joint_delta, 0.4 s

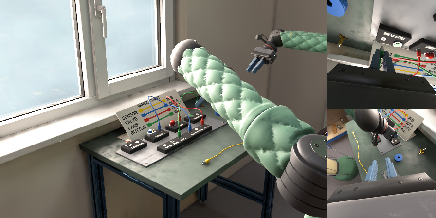R joints 108 65 -106 82 -35 74 -74, 838 -457 236, 7 76 -64, 100 -10 0, 24. L joints 107 -7 -121 67 -103 66 -82, 959 -236 83, 62 17 -77, -27 96 0, 12. Torso joints 468. Camera -236 844 666, 76 -55 -35, -59 -80 -2

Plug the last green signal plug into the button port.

R500500500500500500500500 L495499497500496497504488
